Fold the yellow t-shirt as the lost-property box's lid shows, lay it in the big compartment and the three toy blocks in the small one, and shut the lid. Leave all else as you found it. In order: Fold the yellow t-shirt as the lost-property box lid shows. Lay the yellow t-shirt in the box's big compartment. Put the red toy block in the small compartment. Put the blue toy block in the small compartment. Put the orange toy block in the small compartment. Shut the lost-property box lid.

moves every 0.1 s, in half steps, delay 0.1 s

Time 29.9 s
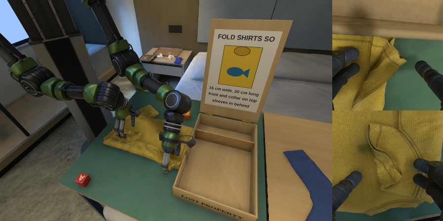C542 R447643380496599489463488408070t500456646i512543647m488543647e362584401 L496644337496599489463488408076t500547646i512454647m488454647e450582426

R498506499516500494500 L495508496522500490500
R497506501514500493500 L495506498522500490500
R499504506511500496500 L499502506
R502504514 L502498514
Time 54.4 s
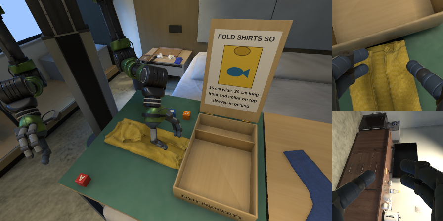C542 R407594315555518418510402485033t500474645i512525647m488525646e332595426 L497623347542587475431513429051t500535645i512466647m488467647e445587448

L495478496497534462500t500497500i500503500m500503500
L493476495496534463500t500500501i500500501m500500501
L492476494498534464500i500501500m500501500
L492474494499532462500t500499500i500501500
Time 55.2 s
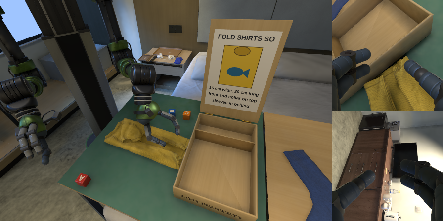C542 R407594315555518418510402485033t500474645i512525647m488525646e332595426 L496615344561565454421543456045t500532646i512469647m488469646e439590454

L479472497501534463500
L477470497501534463500
L475472498501534463500t500499500i500501500m500501500
L473470497501534463500m500500501
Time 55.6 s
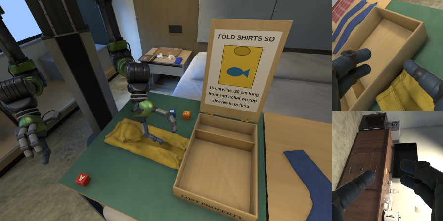C542 R407594315555518418510402485033t500474645i512525647m488525646e332595426 L493611343563552443425559471044t500531646i512470647m488470646e437592457

L472470499501534463500t500496499i500503499m500503500
L470470498503532464500t500499500i500502500m500502500
L468472499503532464500t500496499i500503499m500503499
L465472500503532464500t500499500i500500501m500501500
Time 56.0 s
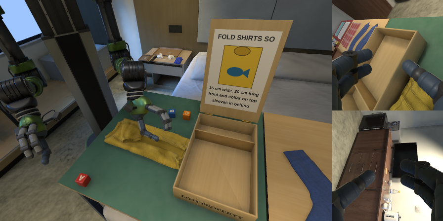C542 R407594315555518418510402485033t500474645i512525647m488525646e332595426 L489606342560541432434574485040t500529645i512472646m488471647e435593460

L464474502504534462500t500500501i500501500
L463474504504534462500t500500501
L463474505504534462500m500501500
L460476506503532464500t500498499
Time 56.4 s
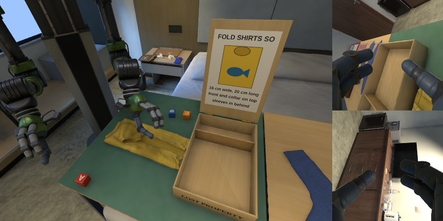C542 R407594315555518418510402485033t500474645i512525647m488525646e332595426 L483602341554530422449586498038t500528646i512473647m488472647e433593463

L460478506505532465500t500500499i500501500
L459478508505532465500t500499500i500500501
L458480510505532463500i500501500m500502500
L456480511505534463500t500501500m500501500
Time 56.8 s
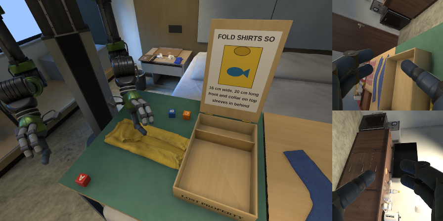C542 R407594315555518418510402485033t500474645i512525647m488525646e332595426 L477598342545523413467594508037t500527645i512473647m488473647e431594467

L456480511505534463500t500496499i500504499m500503499
L458482512506530466500t500499500i500502500m500501500
L469488510504522476500i500501500
hold
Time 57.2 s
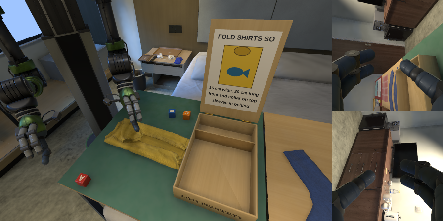C542 R407594315555518418510402485033t500474645i512525647m488525646e332595426 L470595343532518407488598515033t500525645i512475646m488475646e429595471

Lt500501500
L497498503501502498500
hold
L499498502
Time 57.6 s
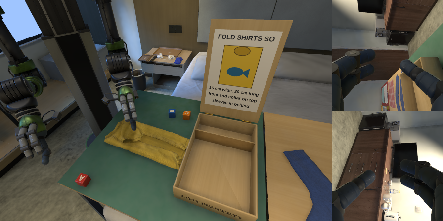C542 R407594315555518418510402485033t500474645i512525647m488525646e332595426 L467594344528517406495598517034t500526645i512475646m488475646e429595472

hold
B501498503
B503493511
B506486522
B510479535
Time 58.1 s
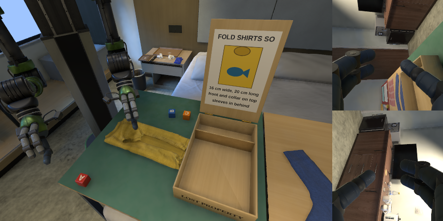C542 R409594315557518419510402486033t500474645i512525647m488525646e332595424 L469594345530518406495598517034t500526645i512475646m488475646e428595472

B514472547
B518465557
B521460565
B523457572
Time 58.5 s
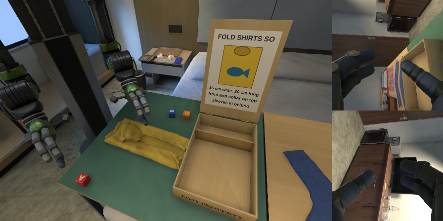C542 R423594311567518428512402487033t500474645i512525647m488525646e331595411 L478594349543518411492598516034t500526645i512475646m488475646e421595469

B524454577
B525452581
B526452582
B526452581
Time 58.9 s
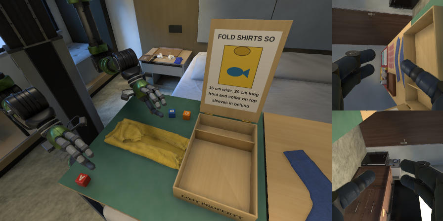C542 R446594310582518445515402490033t500474645i512525647m488525646e334595387 L491594359562518423489598514034t500526645i512475646m488475646e409595464

B525454578
B523456574
B521460567
B518465559
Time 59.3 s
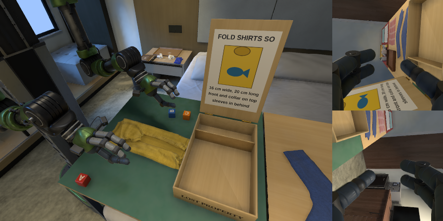C542 R469594313592518464516402493033t500474645i512525647m488525646e343595364 L502594371577518439486598511034t500526645i512475646m488475646e399595455

B515471549
B511477538
B508484526
B504492514
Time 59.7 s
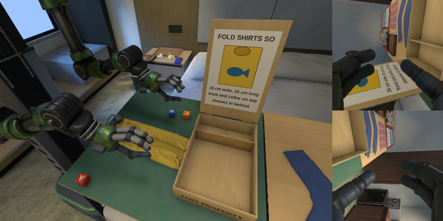C542 R482594317596518477517402496033t500474645i512525647m488525646e351595350 L507594379584518449485598509034t500526645i512475646m488475646e393595449

hold
hold
hold
hold
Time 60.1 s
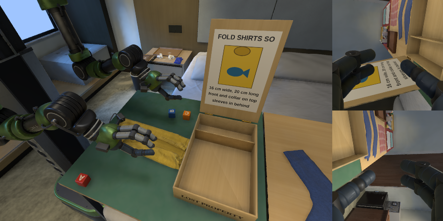C542 R483594319596518478517402496033t500474645i512525647m488525646e353595348 L507594381585518451485598509034t500526645i512475646m488475646e392595448

hold
hold
R498504499 L498504499
R497514501e500516500 L497516501e500516500
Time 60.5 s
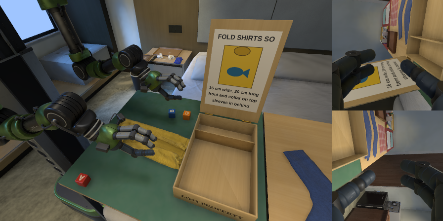C542 R483594318596518478517402496033t500474645i512525647m488525646e353595348 L507594380585518451485598509034t500526645i512475646m488475646e392595448

R497534503e500534500 L497534503e500534500
R497552503e500550500 L497552503e500550500
R499564502e498556499 L497564501e499556502
R500562500e500556500 L500562500e500556500
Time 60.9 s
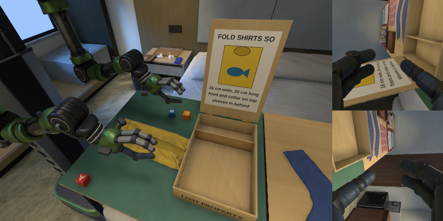C542 R483600319596518478517402496033t500474645i512525647m488525646e352599348 L507600381585518451485598509034t500526645i512475646m488475646e392599448

R498560499e500556500 L498560499e500556500
R497556501e500556500 L497556501e501556498
R497556501e500556500 L497554501e501556498
R497554501e502556501 L497554501e503556499
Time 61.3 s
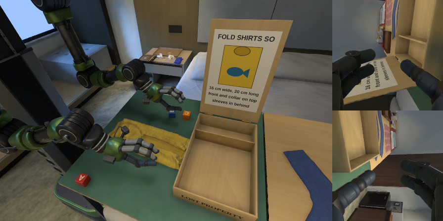C542 R483610318596518478517402496033t500474645i512525647m488525646e352608348 L507610381585518451485598509034t500526645i512475646m488475646e391608448

R497548501e503556499 L499548502e503556497
R497534501e505550498 L500534500e506550496
hold
hold
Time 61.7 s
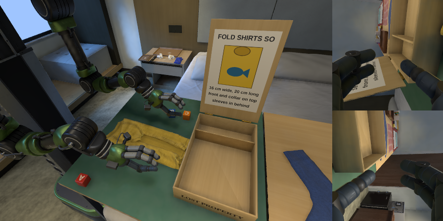C542 R483617319596518478517402496033t500474645i512525647m488525646e352616348 L507617381585518451485598509034t500526645i512475646m488475646e391616448

L497500501
hold
hold
hold
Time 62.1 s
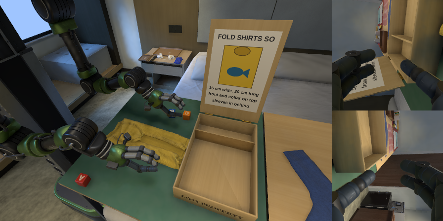C542 R483617319596518478517402496033t500474645i512525647m488525646e353618348 L507617381585518451485598509034t500526645i512475646m488475646e392618448

R501500507492490503500 L498500499506508496500
R502500514485480504500 L498500499514514493500t500499500i500501500
R504500521477472507500 L498500499519522491500i500500501
R504500526475470507500 L498500499522524490500i500500501
R504500526473468508500 L496500498522526490500i500499500
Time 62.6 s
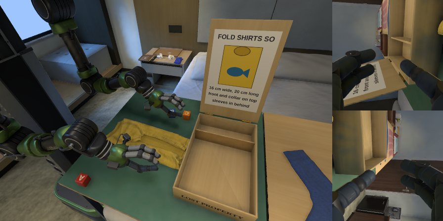C542 R483617320597518485519402503033t500474645i512525647m488525646e353618348 L507617380583518447488598515033t500526645i512476647m488475646e392618448

R504500526473468508500 L495500496525526489500i500500499
R504502526473466508500 L493500495525528489500
R501502527474466508500t500501500i500499500 L494500493525528489500m500501500
R501504527474466508500t500501500m500499500 L494502493523528488500
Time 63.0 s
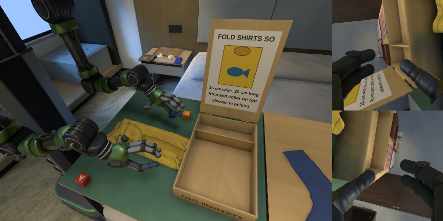C542 R484618325598521499521405522033t500474645i512525647m488525646e354618347 L507618380575521438497596529033t500525645i512475646m488475646e393618447

R499504526474466508500t500500501 L494502493523530488500
R500504524473466506500t500499500 L492504494523530488500
R500504524473466506500t500499500 L490504493525530487500
R498504523473466506500t500501500 L490504493525530487500i500501500
